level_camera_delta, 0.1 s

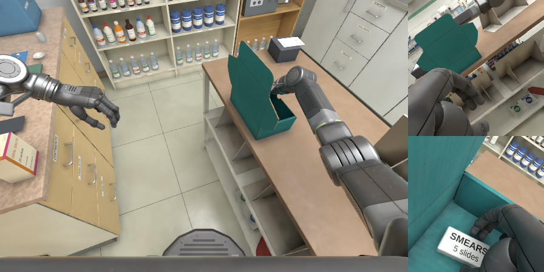R 220 591 574, -17 98 -8, -42 0 91, 49, tips 15 15 125, 23 78 125, 6 79 125, -10 40 66, -21 39 60. L -278 434 343, 27 96 -9, -95 26 -18, 23, tips 15 -28 124, 24 -66 125, 7 -66 125, -10 -40 66, -21 -40 59. Base. Head 0 55. Camera 1453, 0 82 57, 100 0 0

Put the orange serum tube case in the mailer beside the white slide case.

R500472500t500500500i500501500m500500500r500500500l500500500 L500500500500500500499t500500500i500501500r500500500l500500500 B500500500
